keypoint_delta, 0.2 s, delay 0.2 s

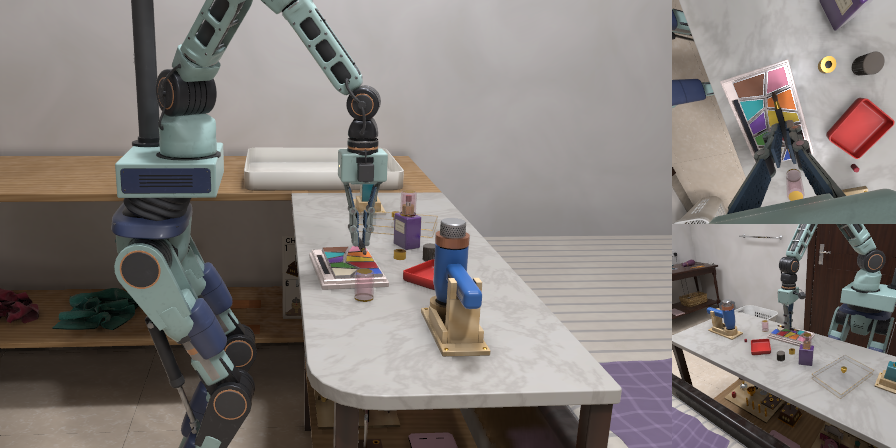R 59 457 1492, 0 100 0, 99 0 13, 9. Base. Camera 537, 0 28 96, 100 -2 0

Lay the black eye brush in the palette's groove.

R426513494507500500489500499
